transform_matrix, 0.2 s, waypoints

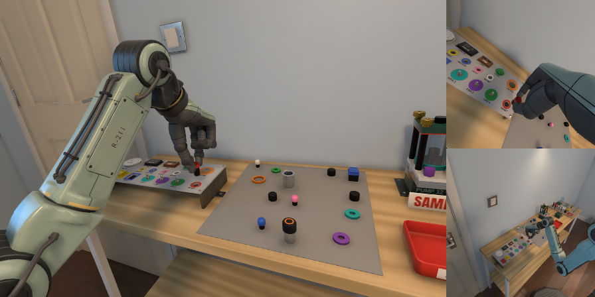R 512 116 110, 0 0 -100, 90 43 0, 6, tips 20 37 148, 21 71 150, 8 54 76, -14 51 68. Camera 244 -344 333, 57 74 -35, 76 -64 -12
matrix: -0.428 0.904 0.003 0.512 0.904 0.428 -0.003 0.116 -0.004 0.001 -1.000 0.110; gripper: 0.006; thumb: 0.020 0.037 0.148; index: 0.021 0.071 0.150; middle: 0.008 0.054 0.076; ring: -0.014 0.051 0.068

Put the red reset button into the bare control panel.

matrix: -0.427 0.904 -0.002 0.506 0.904 0.427 0.003 0.122 0.004 -0.001 -1.000 0.093; gripper: 0.000; thumb: 0.021 0.048 0.146; index: 0.023 0.062 0.147
